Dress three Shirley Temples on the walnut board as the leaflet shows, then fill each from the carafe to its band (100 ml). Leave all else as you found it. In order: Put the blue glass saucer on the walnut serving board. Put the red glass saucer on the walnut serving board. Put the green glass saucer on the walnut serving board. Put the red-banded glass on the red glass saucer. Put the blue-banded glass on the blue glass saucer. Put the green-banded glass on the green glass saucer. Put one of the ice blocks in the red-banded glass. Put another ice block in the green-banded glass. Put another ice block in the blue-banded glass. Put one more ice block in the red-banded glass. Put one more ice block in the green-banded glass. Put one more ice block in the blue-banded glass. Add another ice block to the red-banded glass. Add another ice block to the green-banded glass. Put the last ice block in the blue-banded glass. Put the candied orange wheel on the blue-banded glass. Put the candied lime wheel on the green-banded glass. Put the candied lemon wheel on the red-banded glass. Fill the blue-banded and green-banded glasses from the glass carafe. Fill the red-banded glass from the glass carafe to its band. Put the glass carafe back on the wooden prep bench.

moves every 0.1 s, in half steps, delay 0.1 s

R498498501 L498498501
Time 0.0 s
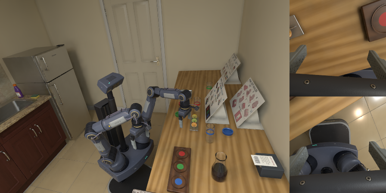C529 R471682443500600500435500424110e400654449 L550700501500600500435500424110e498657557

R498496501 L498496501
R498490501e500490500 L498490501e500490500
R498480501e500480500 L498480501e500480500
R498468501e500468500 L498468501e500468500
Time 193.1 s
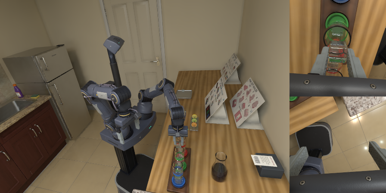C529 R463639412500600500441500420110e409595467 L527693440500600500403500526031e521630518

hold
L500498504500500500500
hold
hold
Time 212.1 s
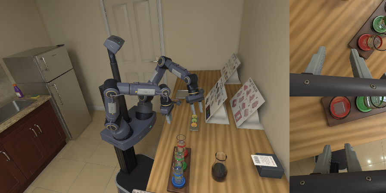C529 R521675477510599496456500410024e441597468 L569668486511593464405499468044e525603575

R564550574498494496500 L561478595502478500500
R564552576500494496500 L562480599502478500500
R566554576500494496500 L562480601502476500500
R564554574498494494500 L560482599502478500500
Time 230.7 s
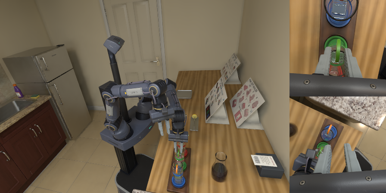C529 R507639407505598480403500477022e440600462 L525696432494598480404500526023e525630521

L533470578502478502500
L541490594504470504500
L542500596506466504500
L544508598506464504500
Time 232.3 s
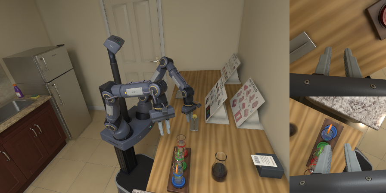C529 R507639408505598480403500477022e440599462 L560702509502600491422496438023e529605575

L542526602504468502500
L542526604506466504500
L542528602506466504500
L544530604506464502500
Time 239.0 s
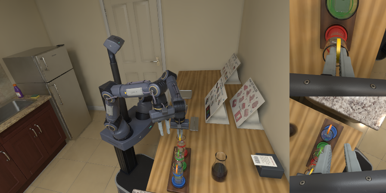C529 R507639407505598480403500477022e440599462 L533693458500600500404500527006e529620535

hold
hold
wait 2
L500498506
hold
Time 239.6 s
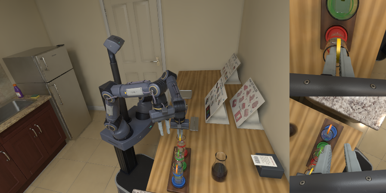C529 R507639408505598480403500477022e440599462 L533693458500600500404500527006e529620535

hold
hold
L500510502
L500520504
L500524504
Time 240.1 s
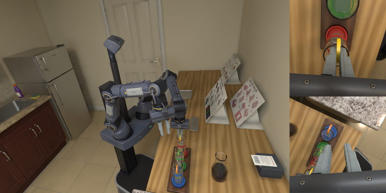C529 R507639408505598480403500477022e440599462 L533693458500600500404500527006e529620535

L500522504
L500522502
L498518502500502500517
L498512502
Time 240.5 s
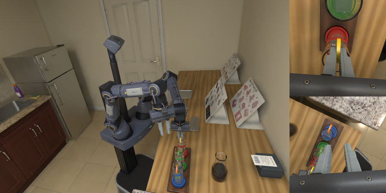C529 R507639408505598480403500477022e440599462 L533698458500600500404500527006e530621534

hold
hold
hold
hold
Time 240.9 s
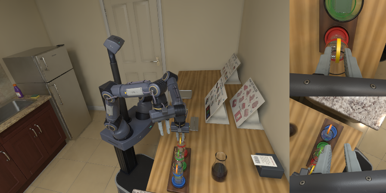C529 R507639408505598480403500477022e440599462 L533700458500600500404500528023e530622534

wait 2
L504470502498498500540
L514444499494498500540e503490516
L531440490480494501540e512488531
L549460485470490502540e523492545
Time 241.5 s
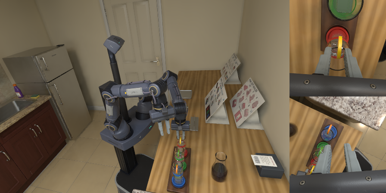C529 R507639407505598480403500477022e440599462 L534694458499600498404500527028e530620536

L561474482464488502540
L565482480462488504540
L569504478462490504539
L569528480462490504500
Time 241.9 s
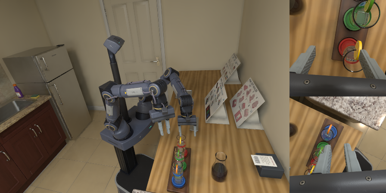C529 R507639408505598480403500477022e440599462 L546688454499597475402503519085e535619545

L559540483462490502500
L549540483462488502500
L543540484462488504500
L545546485460488504500
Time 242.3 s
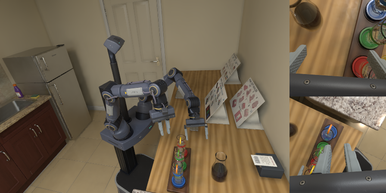C529 R507639408505598480403500477022e440599462 L558695449499587451401505510110e543624552

L551552485460488504500
L551552485460488502500
L551554485462490502500
L549550485462490504500
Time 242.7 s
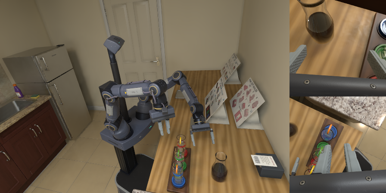C529 R507639408505598480403500477022e440599462 L569705446502570429400503500110e552635558

L545546487466490504500
L535536490472490502500
L518520495484494501500
L506506500
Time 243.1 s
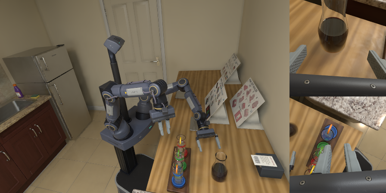C529 R507639408505598480403500477022e440599462 L578715443506552415400500493110e560654564

hold
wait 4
L496498500
hold
L498498500
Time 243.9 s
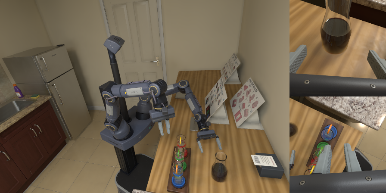C529 R507639408505598480403500477022e440599462 L579716442507550414400500492110e561656564

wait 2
L503512478
L509526455
L511534439
L511534439
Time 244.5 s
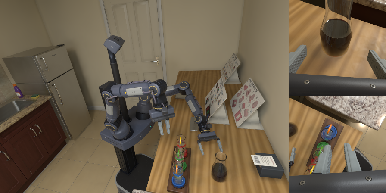C529 R507638408505598479403500477022e440599462 L580718438507550414400500492110e561660560

L506532438
L505532440
L503532442
L503530446
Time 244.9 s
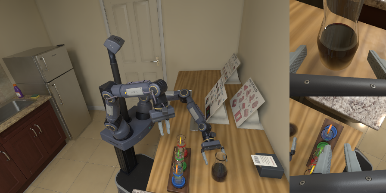C529 R507639408505598479403500477022e440599462 L582726425506550414400500492110e558671547

L501524454
L502520464
L501510482
hold
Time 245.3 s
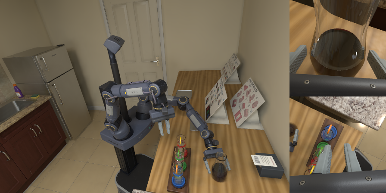C529 R507639408505598480403500477022e440599462 L583732415506550414400500492110e553680536

hold
L498498502500500498460
L500498502500500498460
L498498502500500500460
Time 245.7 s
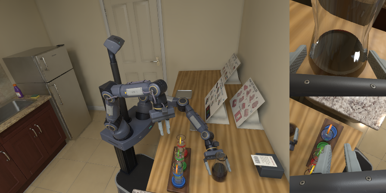C529 R507639408505598480403500477022e440599462 L583732414507550414400500492110e552681535

hold
hold
L498498502500500500460
L498498502500500500490
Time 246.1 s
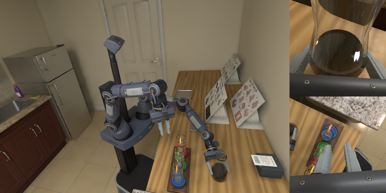C529 R507639408505598480403500477022e440599462 L583732414507550414400500492088e552681535

L498498502500500500490
L498498502500500500490
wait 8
R490504501500490498540 L494468502
R482510499498478494540 L486440503502500504500
R472514498495470490540 L464414506505498510500
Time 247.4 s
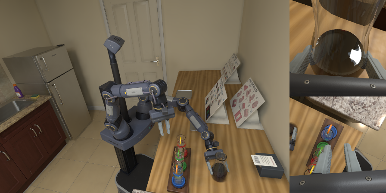C529 R507639407506598480403500474022e439599462 L583732414506551414400499492088e553680536

R468516500495466488540 L441414511509498516500
R468518498495464490540 L429416514511498517500
R470518498495464490540 L431420514513498519500e486414503
R470518498495464490540 L431422512513498519500e482424501
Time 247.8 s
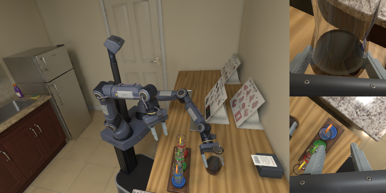C529 R501643406517596479412506453052e426596463 L573715416503556417401491491088e552660537

R468518498495466488540 L431422512513498521500e476426501
R468518498495464488529 L429420512511498521500
R468518498495464488500 L427418512511498521500
R470518500495464490500 L427420512513498521500
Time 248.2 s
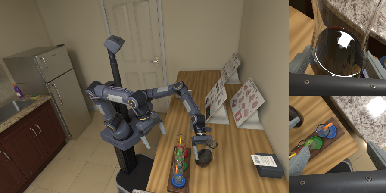C529 R495647405530594482427510432110e416595465 L559701418495564424403477487088e548644538

R470518500497464490500 L425422512513498521500
R470518500497464490500 L423426514513498521500
R470518500495464490500 L421430515511498519500
R472518502493464488500 L415438515513498519500
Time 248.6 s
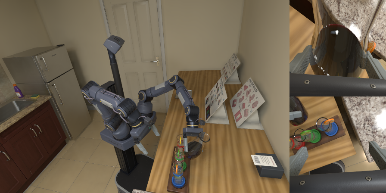C529 R489651405540591489448513415110e410595467 L543686421486570430408465483088e541631538

R472520502495464488500 L407448515513496521500
R474520501495464490500 L403468516513496523500
R476522503495464490500 L401488518513498523500
R480522503495464490500 L407518517513500519500
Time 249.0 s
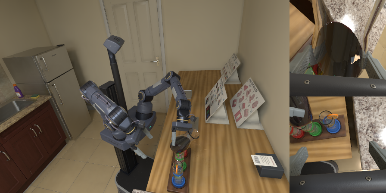C529 R483655404549587498473513405110e407595468 L525677423477574437415453476088e535623538

R480524503495464490500 L415544517511498517500
R478532503495464490500 L419560517511498521500e503518482
R476540503495464488500 L421564517513498523500e507528476
R480548505495464490500 L425562516515498523500
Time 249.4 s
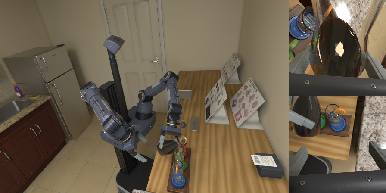C529 R479661404554583508499511401110e408596466 L506685426467576444423444470088e532623535

R482554505495464490500 L423560516513498521500
R488558507495464490500 L433552514511498517500
R492562506495464488500 L443544513509498516500
R496564508495464488500 L467522510
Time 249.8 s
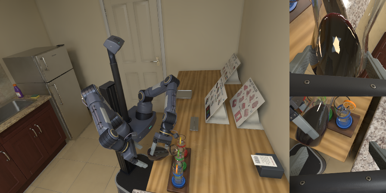C529 R476672405557580521525507403110e411598460 L491699428456575451432437463088e532628530

R496564508495464490500 L488504507502500504500
R496554508496470492500
R498540506496476492500
R498522504498486496500
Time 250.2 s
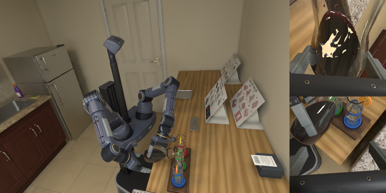C529 R475685406556576532548502412110e415603451 L487702429453575453435435461088e532630528

hold
hold
hold
hold
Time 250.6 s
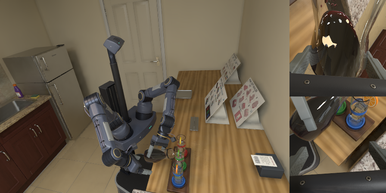C529 R475688406555576535553500415110e416604448 L487702429453575453435435461088e532630528

R500498504
L502494504
R502498506
hold
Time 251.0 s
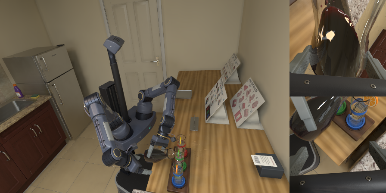C529 R475688406555576535553500415110e416604448 L487702429453575453435435461088e532630528

R500498504
hold
hold
hold
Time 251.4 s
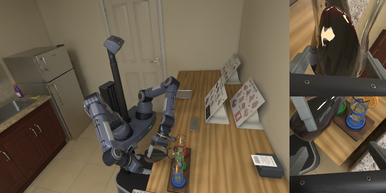C529 R475688406555576535553500415110e416604448 L487702429453575453435435461088e532630528

hold
hold
hold
L502496504500500502500
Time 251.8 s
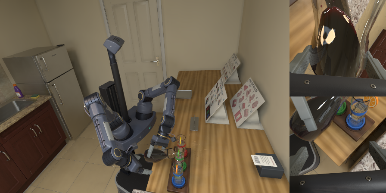C529 R475688406555576535553500415110e416604448 L487702429453575453435435461088e532630528

L504498502502500506500
L508500500502500508500
L508500500504500508500
L506498502504500508500
